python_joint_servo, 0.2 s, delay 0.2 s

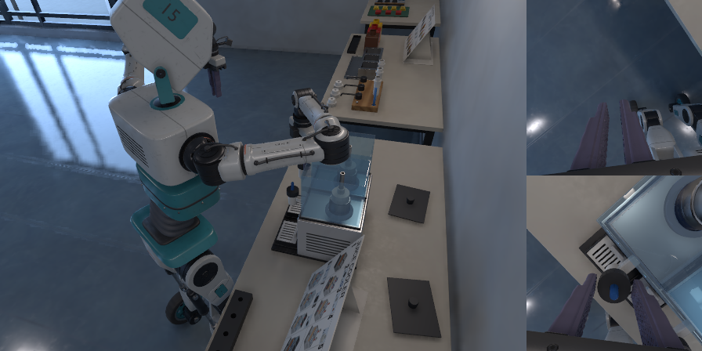R joints 99 42 -99 105 96 -86 81, 447 -180 977, 0 0 -100, -31 -95 0, 47. L joints 114 60 -94 106 106 -102 -133, 420 300 1100, 0 0 -100, 0 -100 0, 16. Torso joints 398. Base. Camera -328 -938 1809, 47 61 -63, 76 -65 -6
right.servo_j([1.727, 0.739, -1.726, 1.839, 1.668, -1.493, 1.407])
right.gripper.move(0.047)
left.servo_j([1.984, 1.053, -1.649, 1.848, 1.853, -1.783, -2.325])
left.gripper.move(0.016)
torso.move(0.398)
base.move(0.000, 0.000, 0.000)

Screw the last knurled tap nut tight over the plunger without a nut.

right.servo_j([1.710, 0.742, -1.701, 1.839, 1.660, -1.507, 0.520])
left.servo_j([1.985, 1.052, -1.648, 1.848, 1.854, -1.784, -2.325])
